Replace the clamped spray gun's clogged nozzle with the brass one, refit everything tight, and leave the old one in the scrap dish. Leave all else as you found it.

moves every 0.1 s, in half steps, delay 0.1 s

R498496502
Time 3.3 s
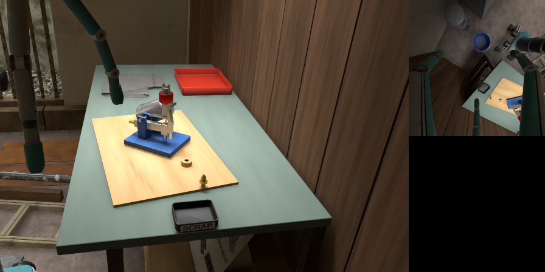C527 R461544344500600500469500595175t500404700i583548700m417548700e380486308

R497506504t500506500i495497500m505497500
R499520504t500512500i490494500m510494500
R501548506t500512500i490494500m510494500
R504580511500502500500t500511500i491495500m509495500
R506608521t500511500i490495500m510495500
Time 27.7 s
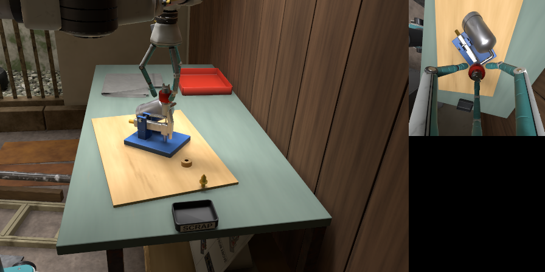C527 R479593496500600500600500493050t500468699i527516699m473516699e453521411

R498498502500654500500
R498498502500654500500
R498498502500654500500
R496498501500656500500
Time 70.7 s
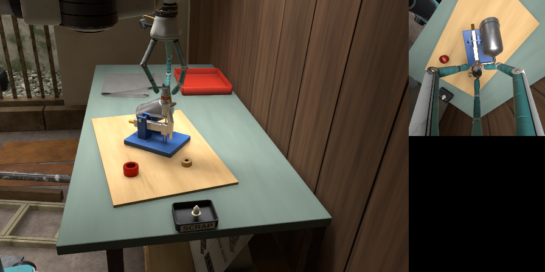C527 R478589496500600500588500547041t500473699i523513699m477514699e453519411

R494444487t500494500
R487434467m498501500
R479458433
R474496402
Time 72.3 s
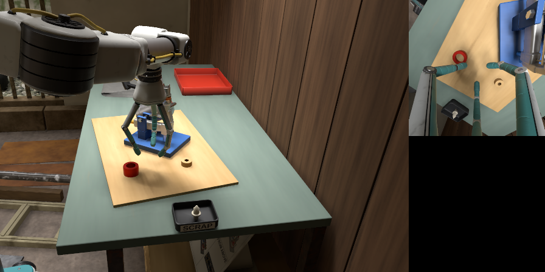C527 R471625466499600500588501547055t500466699i529517699m471517699e451537381

hold
hold
hold
hold
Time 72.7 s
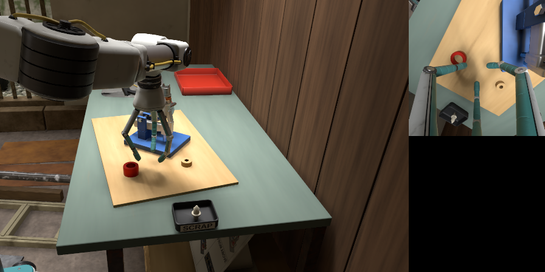C527 R471628466500600500588500547055t500466699i529517699m471517699e451538381

R489490496
R475484490
R449484477
R428490467
R428502467
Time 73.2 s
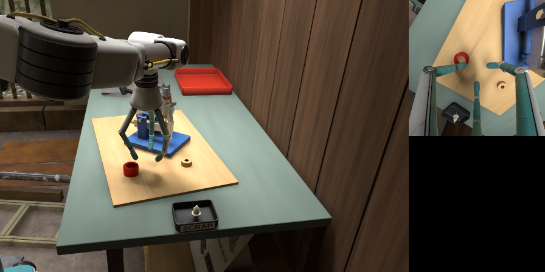C527 R468626464500600500588500547055t500466699i529517699m471517699e450537379

R442510472
R464510484
Re498498489
hold
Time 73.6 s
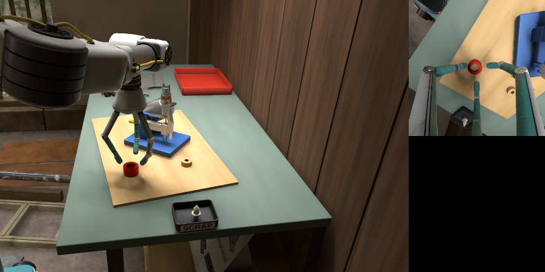C527 R459627460500600500588500547055t500466699i529517699m471517699e449538373

hold
hold
hold
R498512502
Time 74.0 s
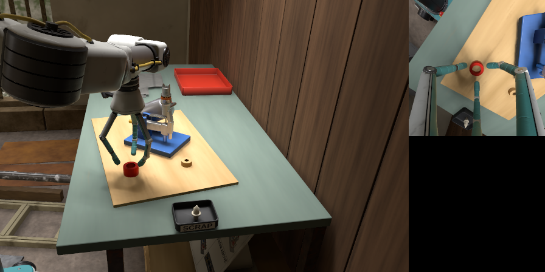C527 R458627459500600500588500547055t500466699i529517699m471517699e449537373

R498528502
R496540499
R498542502
R498532502
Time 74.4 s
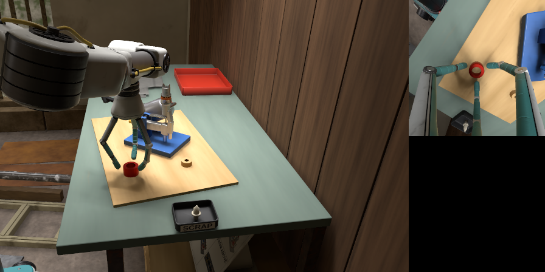C527 R458632459500600500588500547055t500466699i529517699m471517699e449539373

R498518502
hold
Rt500502500i499499500m502499500
Rt500508500i494496500m507496500
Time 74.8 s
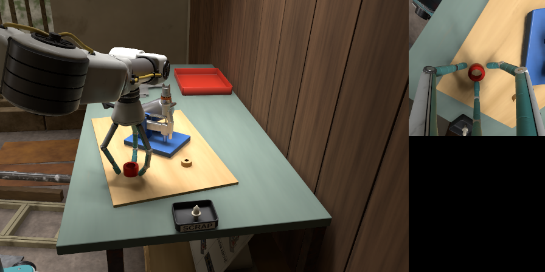C527 R458635459500600500588500547055t500466699i529517699m471517699e448541374

Rt500501500i499499500m501499500
Rt500506499i492495499m508495498
Rt500502500i499499500m502499500
Rt500504501i497498501m503498501
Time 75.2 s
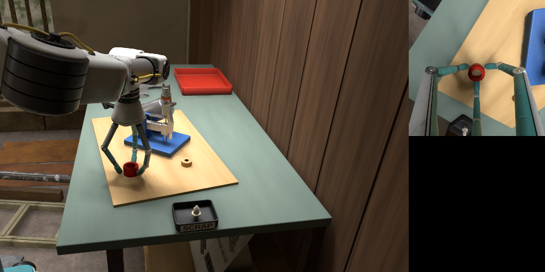C527 R458635459500600500588500547042t500472699i524514699m477513698e448541374

Rt500499501i501500501m499501501
Rt500507498i490494497m509495497
Rt500517495i479488493m521488493
Rt500521494i474485491m526485491
Rt500520494i474485491m525485491
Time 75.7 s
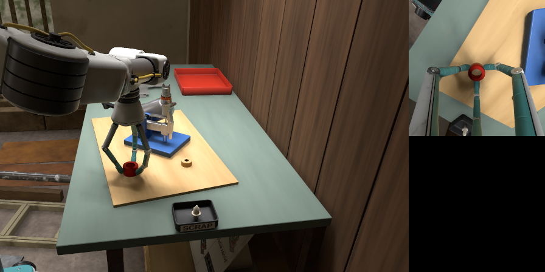C527 R458635459500600500588500547037t500475699i522512699m479512699e448541374

Rt500520494
hold
hold
R498484502
R498466502
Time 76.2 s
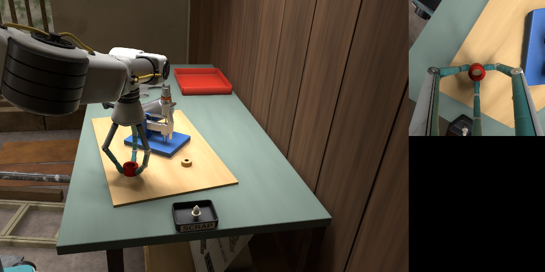C527 R458635459500600500588500547036t500475699i521512699m480512699e448541374

R498430502
R498400502
R501374506
R504358513
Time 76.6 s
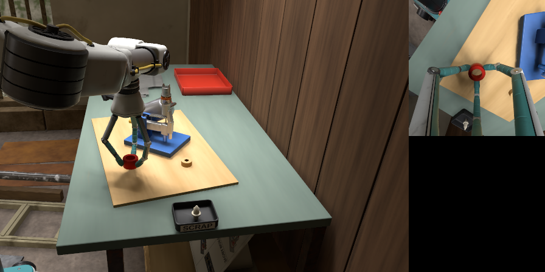C527 R458627459500600500588500547036t500475699i521512699m480512699e449537373

R508352522
R515352533
R520356546i475484490m525486491
R528362560
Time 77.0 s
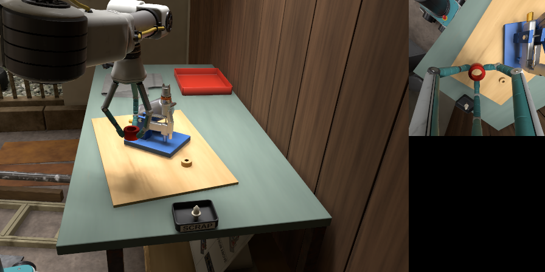C527 R460605462500600500588500547036t500475699i521512699m480512699e451527374

R536372573
R544384587
R552402600
R558422611
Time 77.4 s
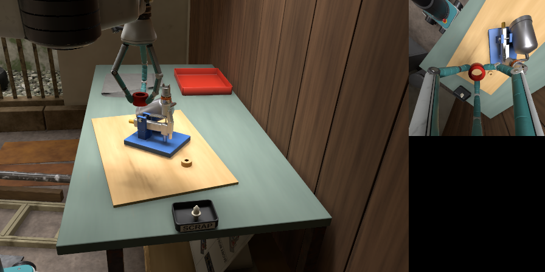C527 R466585472500600500588501547036t500475699i521512699m480512699e453518385

R559450618
R558476613
R544502587
R527518555
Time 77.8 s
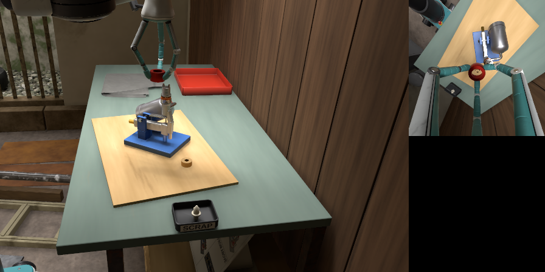C527 R475576489499600500588501547036t500475699i521512699m480512699e453513404

R512520526
hold
hold
hold
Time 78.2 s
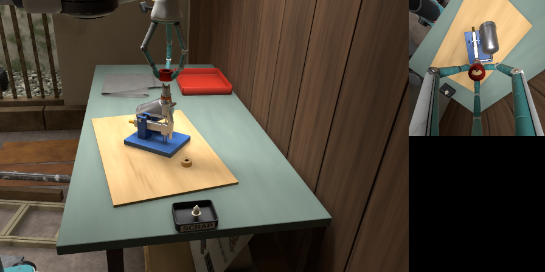C527 R479578496499600500588501547036t500475699i521512699m480512699e453514412

hold
Ri474484490m524485491
R496500501
R496508499
R496520499
R496536499
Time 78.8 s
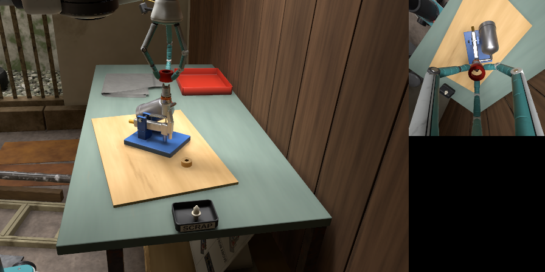C527 R479579496500600500588500547036t500475699i521512699m480512699e453514411

R496548499
R496546499
R498538502
R496528501
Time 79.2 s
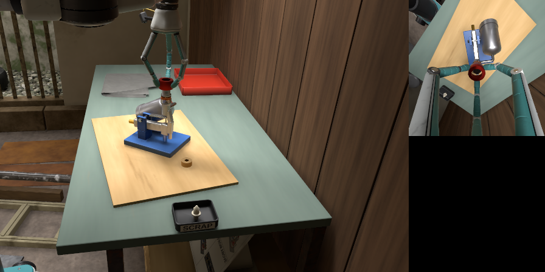C527 R479586496500600500588500547036t500475699i521512699m480512699e453517411

R496522501
R496514501
hold
hold
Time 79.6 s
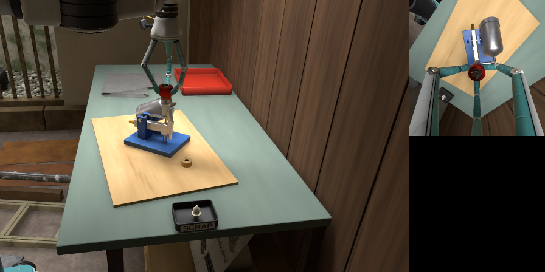C527 R479590496500600500588500547036t500475699i521512699m480512699e453520411

hold
R498498502
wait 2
R498504502
R498510502
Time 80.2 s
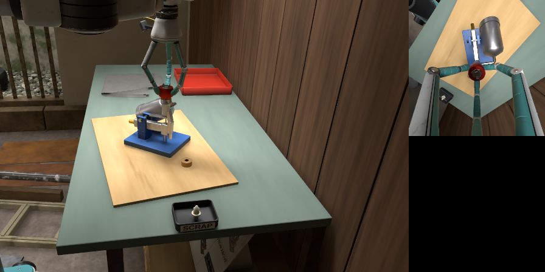C527 R479590496500600500588500547036t500475699i521512699m480512699e453520411

R498518502
R498518502500504500500
R498514502500524500500
R498506502500550500500
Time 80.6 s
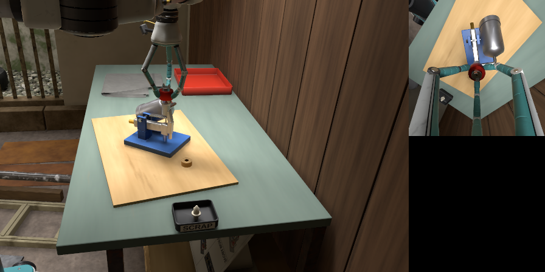C527 R479593496500600500589500546036t500475699i521512699m480512699e453521411

R496502501500584500500
R496498501500614500500
R496498501500634500500
R496498501500642500500t500519495i473485490m523484491
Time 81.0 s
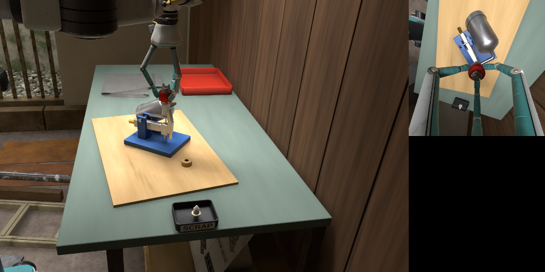C527 R479594496500600500600500503036t500475699i522512699m480512699e453522411

R494498501500646500500
R494498501500648500500
R493498503500648500500
R493498503500648500500
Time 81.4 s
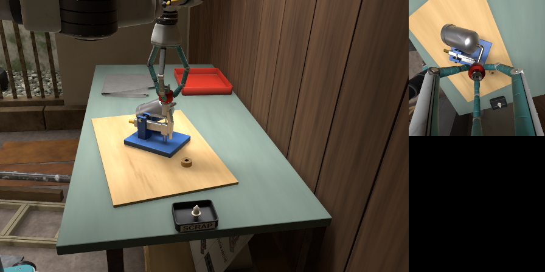C527 R479594496500600500573500432036t500475699i521512699m480512699e453522410

R495498503500648500500e500500502
R495498503500648500500
R495498505500648500500
R495498505500648500500
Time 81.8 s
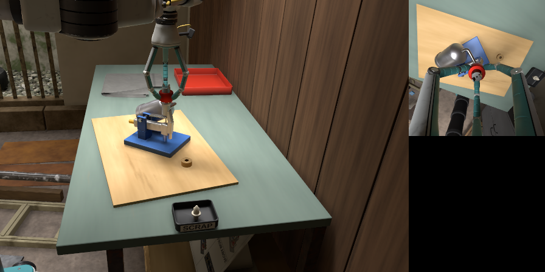C527 R478594496500600500503500400036t500475699i521512699m480512699e453522410

R495498505500648500500
R497498506500648500500
R497498506500650500500
R497498506500650500500
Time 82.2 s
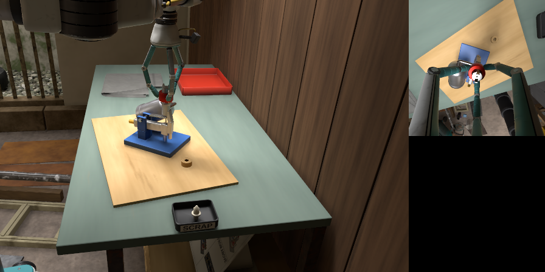C527 R478594496500600500431500427036t500475699i522512699m480512699e453522411

R499498506500648500500
R499498506500648500500
R499498504500648500500
R499498504500648500500
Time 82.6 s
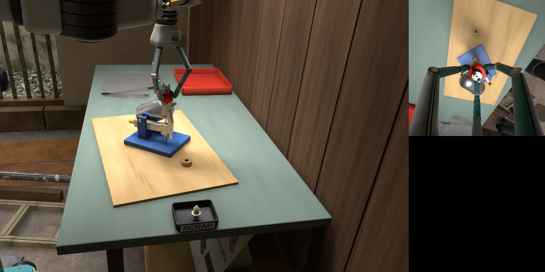C527 R478594496500600500400500498036t500475699i522512699m481512699e453523411

R499500504500650500500
R500500502500650500500
R500498502500650500500
R500498502500642500500t500515496i479489493m517488494
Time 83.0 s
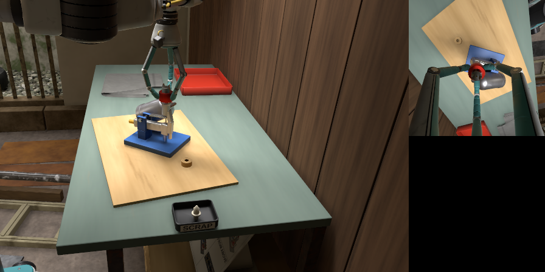C527 R479594497500600500429500570036t500475699i522511699m481511699e453524412

R500498502500608500500t500505499i493496498m506496498
R500498502500566500500t500499500i501500500m500501500
R500500502500532500500t500499500i501501500m499501500
Rt500499500i501502500m498501500
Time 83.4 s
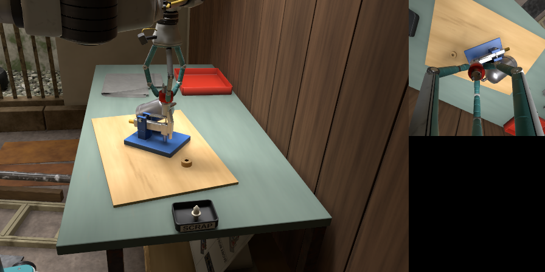C527 R479594497499600500476500597039t500473699i524511699m480512699e452524412

Rt500499500i501502500m498501500
Rt500497500i503502500m496502500
Rt500496500
Rt500498500
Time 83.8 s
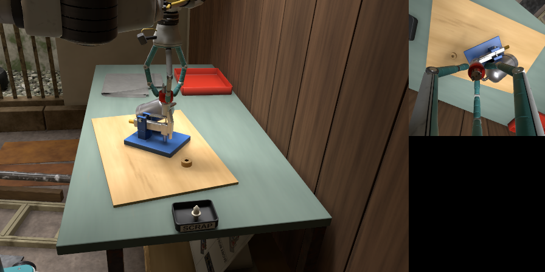C527 R479594497499600500480500598045t500470699i526514699m477514699e452525412

R496496499i501501500m497501500
Ri500501500
R496496499500476498500
R498498502500432498500i500501500
R498498502500390500500
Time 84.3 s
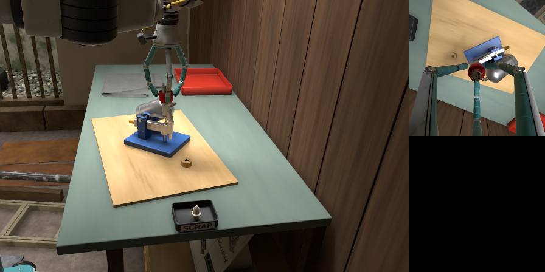C527 R479594497499600500477500597049t500469699i527515699m473515699e453525412

R498498502500362500500
R496498501500352500500
R496498501500346500500t500499500
R496496499500346500500
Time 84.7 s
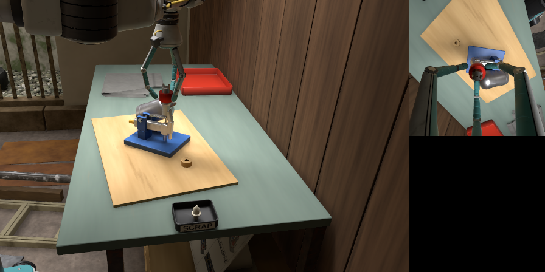C527 R479594497500600500424500565050t500469699i527515699m473515699e453524412

R496496501500344500500
R496498501500346500500
R496498501500346500500
R498498502500346500500
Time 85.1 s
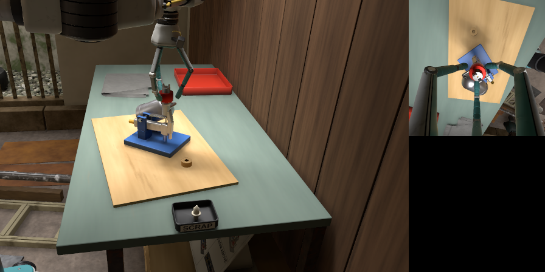C527 R479594496499600500401499488050t500468699i527515699m473515699e453523412

R498498502500344500500
R498498500502344500500
R496498499502344500500
R496496499502344500500
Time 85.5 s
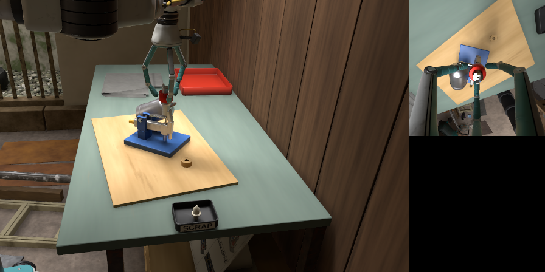C527 R479594497499600500442499419050t500468699i527515699m473515699e453522412

R496496501500346498500
R496496501500346498500
R496498501500346500500
R496498501500344500500
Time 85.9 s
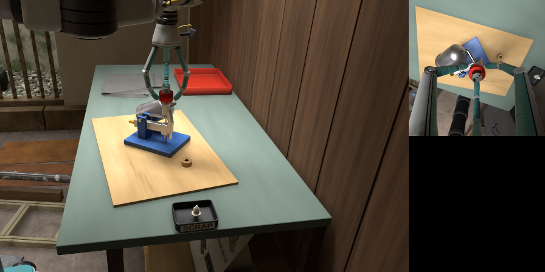C527 R479594496500600500520500402050t500468699i527515699m473515699e453522411

R498498502500344500500
R498498502500344500500
R496496501500344500500
R496498501500346500500
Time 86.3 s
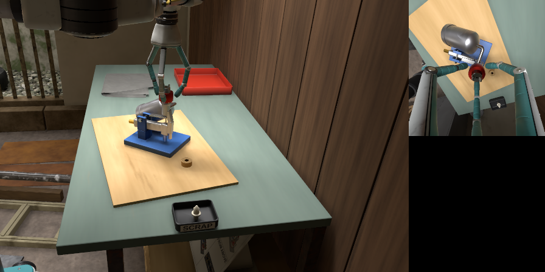C527 R479594496500600500586500449050t500468699i527515699m473515699e453521411

R496498501500346500500
R498498500500370500500t500504500i496498500m503498500
R498498500500410500500
Rt500504500
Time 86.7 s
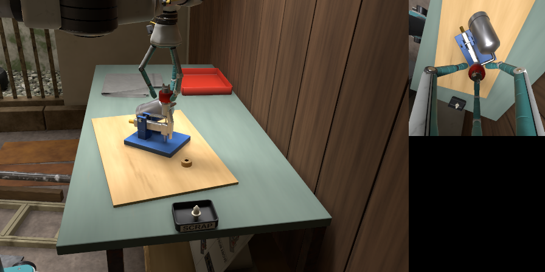C527 R478594496500600500596500527049t500469699i527515699m474515699e453521411

Rt500504500i496498500m503498500
Rt500504501m503498501
R496498501500500500500t500503499i496498499m504498499
R496498501500528500500t500515495i480488493m520489493
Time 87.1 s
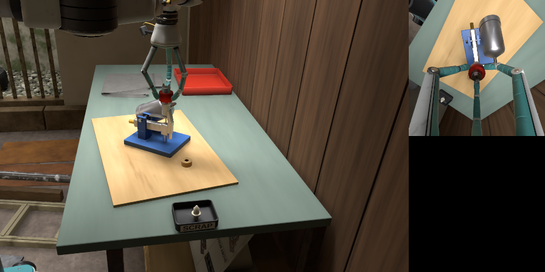C527 R479594496500600500589500546040t500474700i523513699m477513699e453521411

R496498501500572500500t500527490i465480485m534480485
R498498502500612500500i465480485m534480485
R498496502500636500500i466482485m532481486
R498496502500648500500t500523492i467483486m531481487
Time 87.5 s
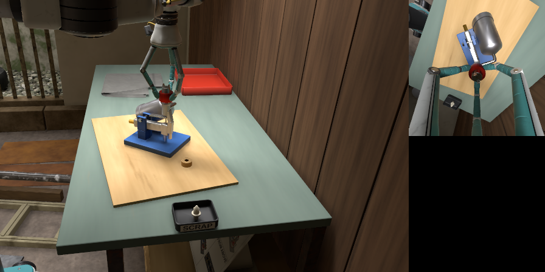C527 R478594496500600500598500520035t500477698i521512699m479512698e453521411

R498496502500652500500t500522493i468483487
R498496502500654500500i468484487m530482488
R498496502500654500500
R498496502498654500500
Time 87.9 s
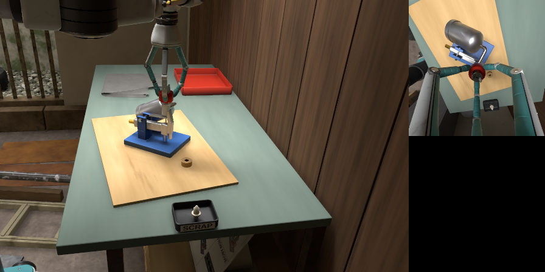C527 R478594496500600500583500444035t500477698i521512699m479512698e453522411

R498496502498654500500
R496496501500654500500
R496496501500654500500
R496496499500656500500t500521494i469484488m529483488
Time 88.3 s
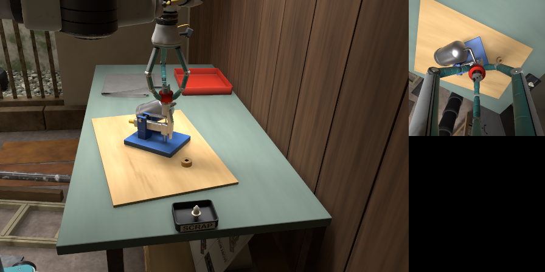C527 R479594496500600500515500401035t500477698i521512699m479512698e453522411

R496496501500656500500
R496496501500656500500
R496496501500654500500t500520493i469485488
R496496501500654500500
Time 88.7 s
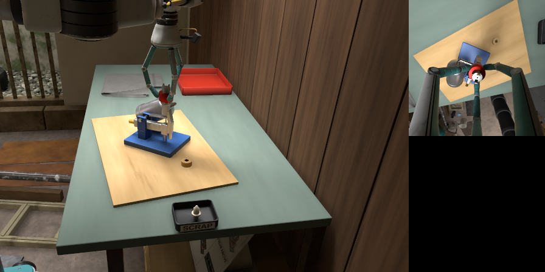C527 R479594496500600500437500422035t500477698i521512699m479512698e453523411

R496496501498654500500i469486488m528484489
R496496501498654500500t500521493i468485487m530483487
R496496501500654500500t500522493i467484487m531482487
R496496501500654500500t500523493i466484486m532482486
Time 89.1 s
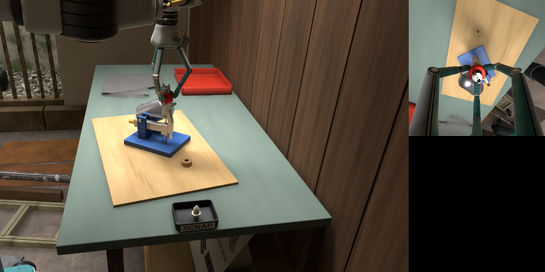C527 R479594496500600500400500493035t500477698i521512699m479512698e453523411

R496496501500654500500
R496496501500654500500
R495496503500654500500t500522493
R495496503500632500500t500511497i483492495m517491495
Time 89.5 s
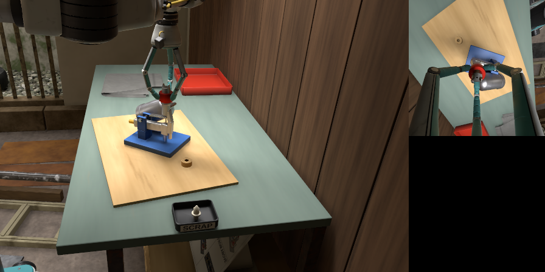C527 R479594496500600500427500568035t500477698i521512699m479512698e453524411

R495496503500592500500t500501500i500500501m500500501
Rt500499500i501501500m499501500
R496496501500522500500t500499500i501501500m499501500
R496498501t500499499i501502499m499501499
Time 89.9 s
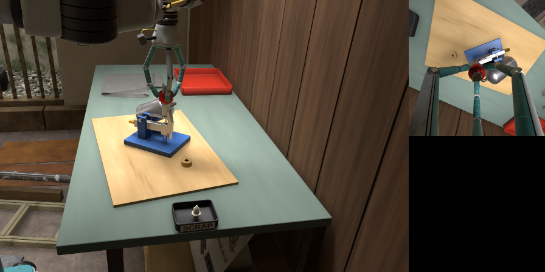C527 R479594496500600500476500597039t500474699i523512699m477513699e453524411

Rt500499500i502502500m498501500
Rt500498500m498501500
Rt500498500i502501500
hold
Rt500499500i502501500m498501500
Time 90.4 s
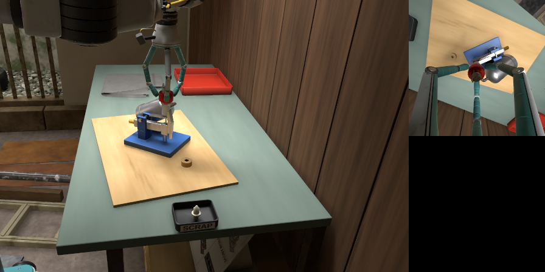C527 R478594496499600500479500598046t500471698i525515699m475514699e453525411

Rt500498501
R500498500i502501500
Rt500498501
Rm499501501
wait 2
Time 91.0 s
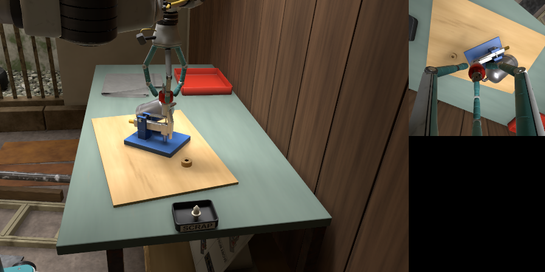C527 R479594496499600500479500598051t500468699i527516699m473516699e453525411

R496498499500454500500i500500501
R496498499500408498500
R498498502500370498500
R498498502500354498500
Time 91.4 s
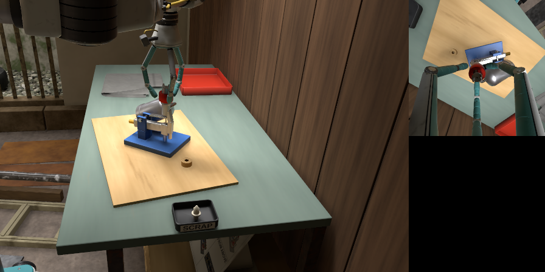C527 R479594496500600500454500589051t500468699i528516700m472516700e453524411

R498498502500348500500
R496498501500346500500
R496498501500346500500
R496498501500346500500
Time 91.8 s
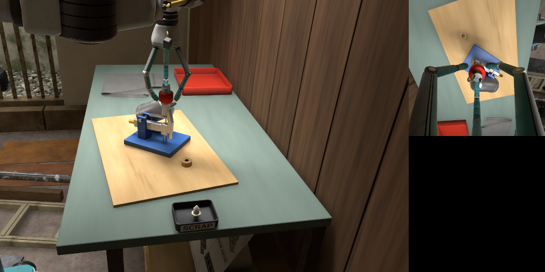C527 R479594496499600500404499529051t500468699i527516700m472516700e453524411

R498498502500344498500
R498498502500344498500
R498498502500344498500
R496498501500346500500
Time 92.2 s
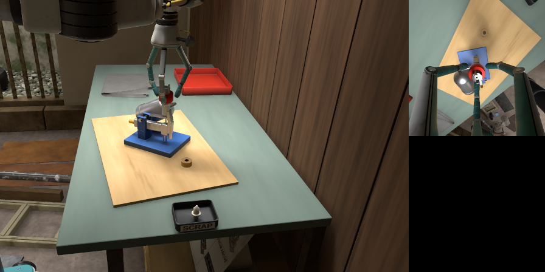C527 R479594496500600500414500449051t500468699i527516700m472516700e453523411

R496498501500346500500
R498496502500346500500
R498496502500344500500
R498496502500344500500
